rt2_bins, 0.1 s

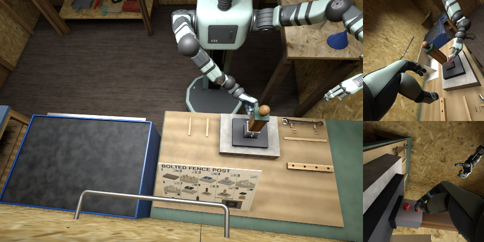R 509 172 160, 82 19 -54, 0 94 33, 0, tips 13 31 105, 14 41 105, 5 36 62, -8 34 56. L 507 436 373, 12 -22 -97, -47 84 -25, 57, tips 12 -5 104, 20 -74 105, 6 -74 105, -9 -33 55. Base. Camera 960 -54 1136, -38 -12 -92, -10 99 -9

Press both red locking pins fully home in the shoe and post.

0 128 128 128 128 128 128 255 128 127 128 128 128 128 128 128 128 128 128 128 128 128 128 128 128 128 75 128 128 128 128 128 128 128 128 128 128 128 128 128 128 128
